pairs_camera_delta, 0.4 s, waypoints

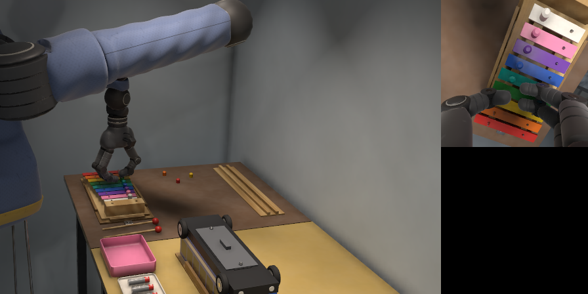R -325 100 1831, -5 95 31, -75 17 -64, 12, tips 0 -17 154, 15 18 160, -15 17 160. Base. Camera 719, 6 -95 -31

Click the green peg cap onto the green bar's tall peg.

position x=-2 y=+6 z=+0 rotation rx=-0.5 ry=-0.3 rz=+0.3 grip=+6 thumb thumb_x=+0 thumb_y=-6 thumb_z=+9 index index_x=+0 index_y=+0 index_z=+0 middle middle_x=+0 middle_y=+0 middle_z=+0 | base forward=+0 left=+0 turn_left=+0.0
